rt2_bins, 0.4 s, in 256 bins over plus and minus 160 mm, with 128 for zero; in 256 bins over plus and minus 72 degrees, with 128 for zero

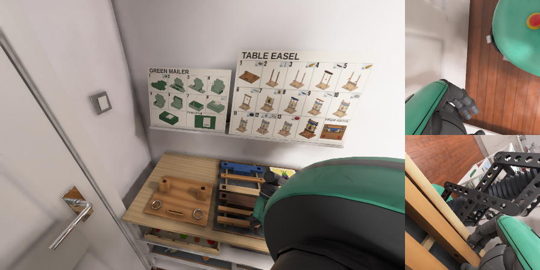R 182 -406 815, 26 26 -93, -70 71 0, 15, tips 15 31 124, 24 61 125, 6 61 125, -10 39 60, -21 40 55. L 4 360 482, -68 16 -72, -73 -9 67, 25, tips 15 -27 124, 21 -67 126, 4 -66 125, -12 -68 122, -27 -70 109. Base. Head -36 31. Camera 83 -53 1451, 68 -50 -53, -59 -81 1

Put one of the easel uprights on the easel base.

0 129 129 136 128 128 127 254 128 128 128 128 128 128 128 128 128 128 129 127 128 129 126 128 128 128 128 128 128 188 128 128 128 128 128 128 128 128 128 128 128 128 128 128 128 128 128 128 128 128
